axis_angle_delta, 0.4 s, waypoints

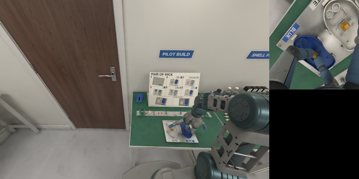R 340 -268 38, 0 0 -100, 98 -19 0, 7, tips 0 -13 157, 119 0 142, 0 13 158, -119 0 142. Base. Camera 24 150 708, 76 -11 -64, -15 -99 0

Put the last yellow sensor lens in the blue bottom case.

position: 0.0 0.0 -0.4; gripper: 0.4; thumb: 0.0 0.1 -0.1; index: 0.1 0.0 0.0; middle: 0.0 -0.2 -0.1; ring: -0.1 0.0 0.0
base: 0.0 0.0 0.0
